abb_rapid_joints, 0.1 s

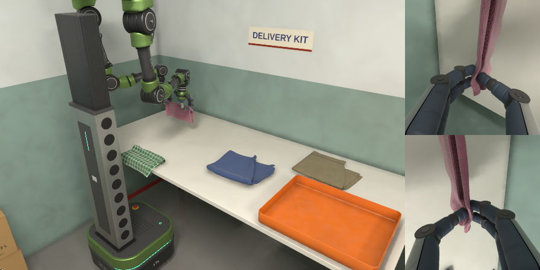R joints -16 2 98 3 -110 17, 510 -111 984, 50 0 -87, 87 0 50, 1, tips 0 -15 143, 12 2 146, -12 3 147. L joints -19 3 97 3 -110 21, 511 89 985, 50 1 -87, -87 0 -50, 2, tips 0 16 144, 12 -3 147, -12 -3 147. Torso joints 822. Base. Camera -897 -1450 1704, 68 59 -43, 65 -76 -2
T_ROB_R: MoveAbsJ [-16.2,1.9,98.3,2.9,-109.7,17.0], vmax, fine, tool0;
T_ROB_R: g_MoveTo 0.7;
T_ROB_R: Set_thumb [0.0,-15.3,143.2];
T_ROB_R: Set_index [11.5,1.7,146.3];
T_ROB_R: Set_middle [-11.5,3.2,146.7];
T_ROB_L: MoveAbsJ [-19.4,3.1,97.0,3.4,-109.5,20.6], vmax, fine, tool0;
T_ROB_L: g_MoveTo 1.8;
T_ROB_L: Set_thumb [0.0,16.3,144.1];
T_ROB_L: Set_index [11.5,-2.5,147.4];
T_ROB_L: Set_middle [-11.5,-2.7,147.2];
Set_torso [822.0];
Set_base [0.0,0.0,0.0];

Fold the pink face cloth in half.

T_ROB_R: MoveAbsJ [-16.2,1.9,96.8,2.8,-108.2,16.9], vmax, fine, tool0;
T_ROB_R: g_MoveTo 0.0;
T_ROB_R: Set_thumb [0.0,8.2,131.6];
T_ROB_R: Set_index [11.5,-18.3,134.8];
T_ROB_R: Set_middle [-11.5,-17.8,134.8];
T_ROB_L: MoveAbsJ [-19.3,3.1,95.5,3.3,-108.2,20.4], vmax, fine, tool0;
T_ROB_L: g_MoveTo 0.0;
T_ROB_L: Set_thumb [0.0,-9.7,131.4];
T_ROB_L: Set_index [11.5,20.2,134.2];
T_ROB_L: Set_middle [-11.5,19.0,134.9];
Set_torso [844.0];
Set_base [0.0,0.1,0.0];
